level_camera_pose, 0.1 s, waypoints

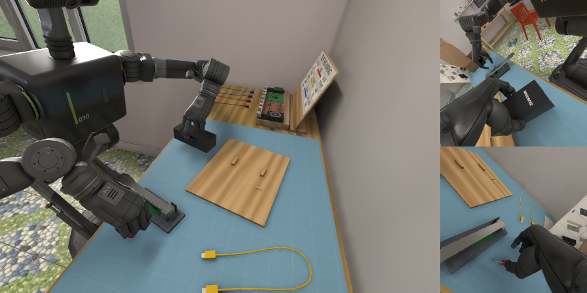R -178 446 272, 0 100 0, 98 0 -18, 17, tips 15 24 124, 15 69 125, 7 44 75, -10 40 66, -21 39 60. L -70 412 611, 0 100 0, 55 0 83, 51, tips 15 -11 125, 24 -78 125, 6 -78 126, -10 -43 56, -22 -42 51. Base. Camera 495, 3 61 79, 100 -5 0
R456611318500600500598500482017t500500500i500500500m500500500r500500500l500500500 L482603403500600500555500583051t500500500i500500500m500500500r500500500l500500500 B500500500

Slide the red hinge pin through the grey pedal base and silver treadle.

R453611317500600500600500493018i499500500r500500501 L482603403500600500556500583037t504456487i498523495m499523493 B500499500
